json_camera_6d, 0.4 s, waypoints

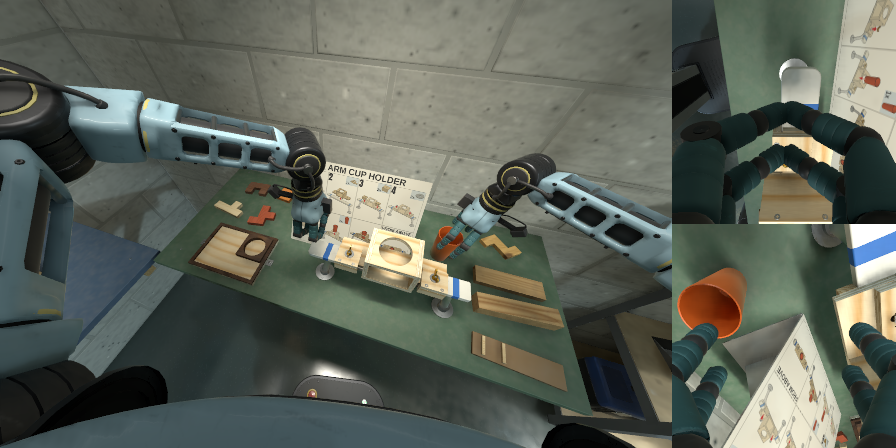R 315 33 591, -15 56 81, -64 58 -51, 94, tips 19 -55 131, 19 55 131, -19 55 131, -19 -55 131. L -56 19 551, 0 62 79, 32 -75 59, 0, tips 19 5 127, 19 -4 125, -19 -4 126, -19 5 126. Base. Camera 697, 0 -62 -79
{"right": {"position": [0.315, 0.033, 0.591], "rotation": [0.757, 0.593, -0.274, -0.637, 0.576, -0.513], "gripper": 0.094, "thumb": [0.019, -0.055, 0.131], "index": [0.019, 0.055, 0.131], "middle": [-0.019, 0.055, 0.131], "ring": [-0.019, -0.055, 0.131]}, "left": {"position": [-0.056, 0.019, 0.551], "rotation": [-0.948, -0.249, 0.198, 0.318, -0.746, 0.585], "gripper": 0.000, "thumb": [0.019, 0.005, 0.127], "index": [0.019, -0.004, 0.125], "middle": [-0.019, -0.004, 0.126], "ring": [-0.019, 0.005, 0.126]}, "base": [0.000, 0.000, 0.000]}

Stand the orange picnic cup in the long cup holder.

{"right": {"position": [0.342, 0.011, 0.624], "rotation": [0.712, 0.594, -0.374, -0.699, 0.550, -0.456], "gripper": 0.094, "thumb": [0.019, -0.055, 0.131], "index": [0.019, 0.055, 0.131], "middle": [-0.019, 0.055, 0.131], "ring": [-0.019, -0.055, 0.131]}, "left": {"position": [-0.055, 0.020, 0.551], "rotation": [-0.948, -0.251, 0.195, 0.318, -0.745, 0.587], "gripper": 0.000, "thumb": [0.019, 0.003, 0.127], "index": [0.019, -0.001, 0.124], "middle": [-0.019, -0.001, 0.125], "ring": [-0.019, 0.002, 0.125]}, "base": [0.000, 0.000, 0.000]}
